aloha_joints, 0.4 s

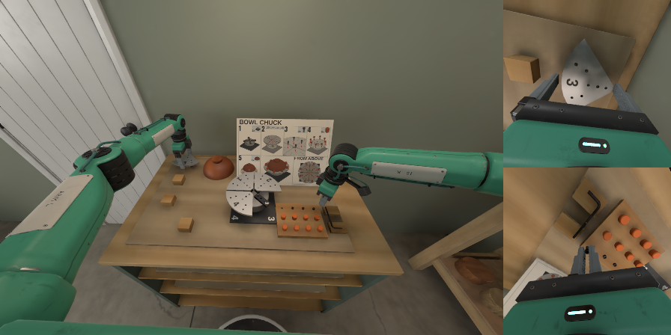R joints 99 51 -112 112 -91 74 -172, 538 -254 87, 1 0 -100, -78 63 0, 8. L joints 82 23 -89 29 88 -83 -84, 813 368 53, -1 0 -100, 100 0 -1, 107. Torso joints 656. Base. Camera 141 3 604, 75 3 -67, 3 -100 0
[1.430, 0.400, -1.552, 0.506, 1.540, -1.442, -1.462, 0.98, 1.721, 0.895, -1.946, 1.947, -1.584, 1.290, -2.995, 0.07, 0.656, 0.000, 0.000, 0.000]

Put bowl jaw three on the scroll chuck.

[1.430, 0.394, -1.552, 0.494, 1.541, -1.444, -1.468, 0.78, 1.721, 0.895, -1.946, 1.946, -1.584, 1.290, -2.995, 0.00, 0.656, 0.000, 0.000, 0.000]
